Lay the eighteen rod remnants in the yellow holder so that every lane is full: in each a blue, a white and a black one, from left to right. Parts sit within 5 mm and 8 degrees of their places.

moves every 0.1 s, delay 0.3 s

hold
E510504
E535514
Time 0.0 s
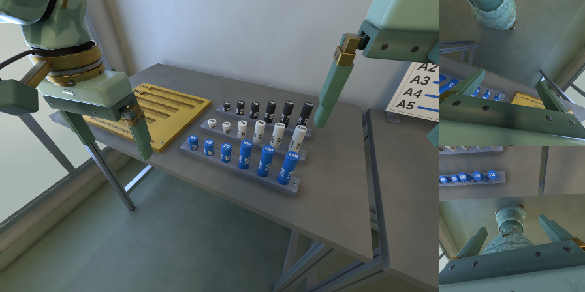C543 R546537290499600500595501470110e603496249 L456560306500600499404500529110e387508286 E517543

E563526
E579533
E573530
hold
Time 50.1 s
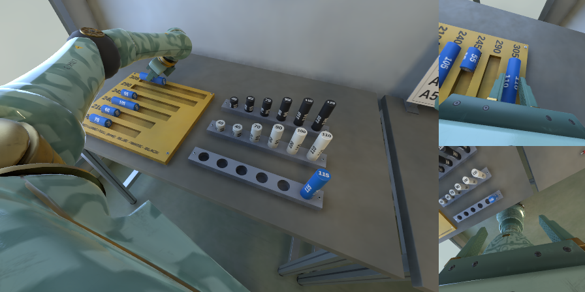C552 R568533274499600500578501438110e605494215 L429611420434570527539502592029e439550342 E538552

hold
L500500500
hold
hold
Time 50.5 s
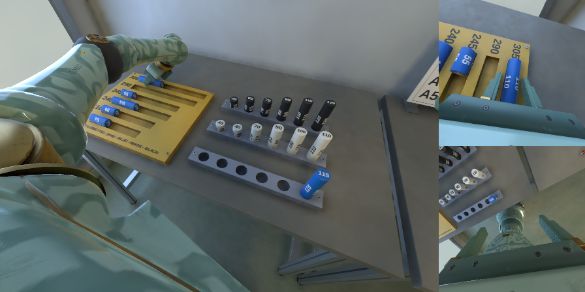C552 R568533274499600500578501438110e605494215 L428613421435570528540501592042e439551341 E538552

L501489499498500496500
L504478496497500492514
L514475486496500490500e478477497
L527480474495500489500
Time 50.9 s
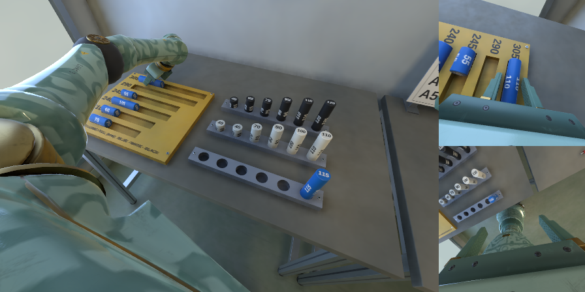C552 R568533274499600500578501438110e605494215 L428613421435571528540501592042e438550341 E538552

L535485466494499488500
L538488462494499487500
L539490460494500487500
L539491459494500487500
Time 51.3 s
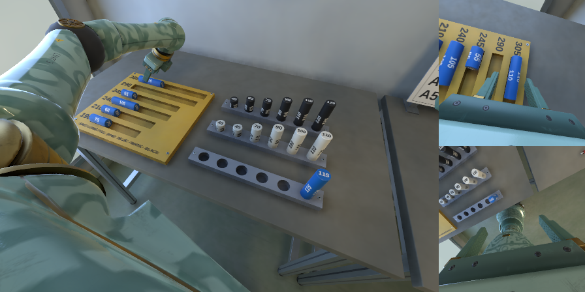C552 R568533274499600500578501438110e605494215 L436604414446581523540500592056e428542340 E538552

L539493458493499486500
L539494458493499486500
L539494459493500487500
L540494459493500487500e496493498
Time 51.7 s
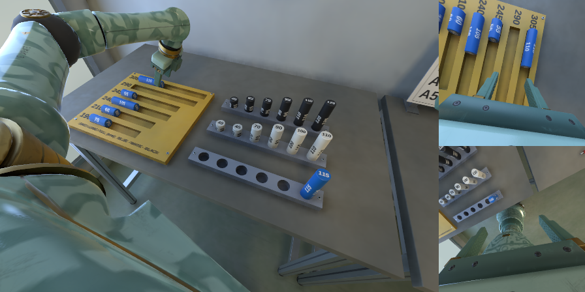C552 R568533274499600500578501438110e605494215 L452600397463591517540499592056e421539337 E538552

L540495458493500487500
L540496458493500486500
L540497458493500486500
L540497458493499487500
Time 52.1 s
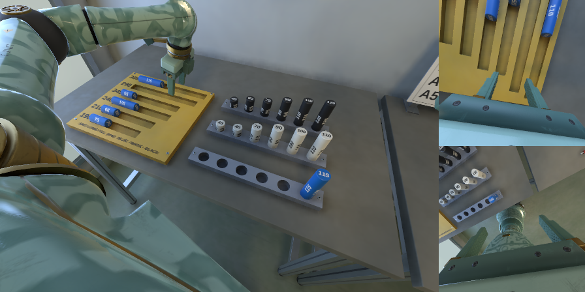C552 R568533274499600500578501438110e605494215 L468598380480598509540500592056e418537336 E538552

L540497458494500487500
L541498457494500486500
L541498457493500486500
L540499458493500486500e507500503
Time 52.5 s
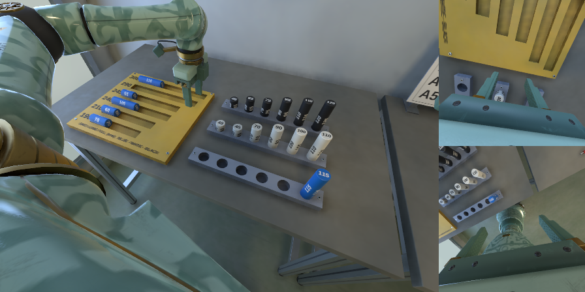C552 R568533274499600500578501438110e605494215 L487596361501600499540500592056e418537336 E538552

L541499458494500486500
L541499457494500486500
L541500457493500487500
L541500458493500486500
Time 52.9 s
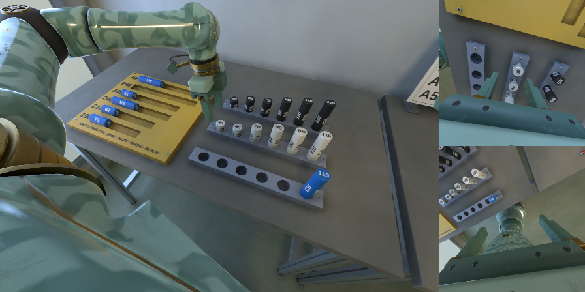C552 R568533274499600500578501438110e605494215 L501596346518598492540500592056e421538337 E538552

L541501458494500486500
L541501457494500486500
L541502457494500486500
L541502458494501486500e525513506
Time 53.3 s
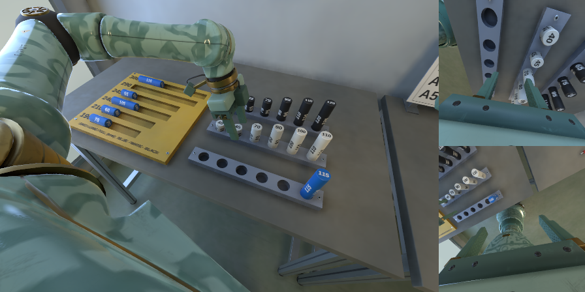C552 R568533274499600500578501438110e605494215 L518596329536592484539501592056e427541339 E538552

L541504458494501486500e528515505
L540505460494500486500
L534506466495500488500
L525506476496500491500
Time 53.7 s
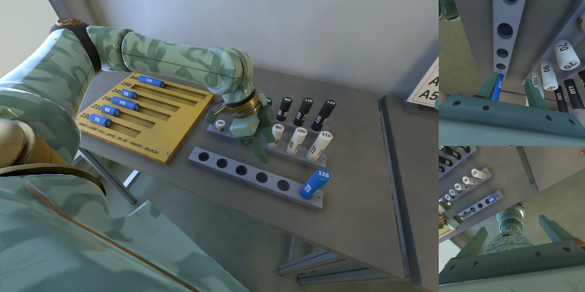C552 R568533274499600500578500438110e605494215 L537597309554581476540500592056e438546342 E538552

L515505486497500495500
L508504493499500497500
hold
hold
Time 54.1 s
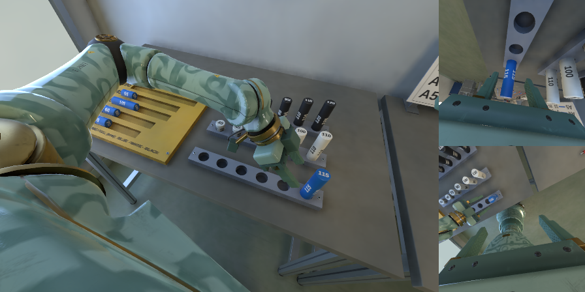C552 R568533274499600500578501438110e605494215 L548599300563572472540501592056e447553342 E538552

hold
hold
hold
L505506498499500500500
L510511496499499501500
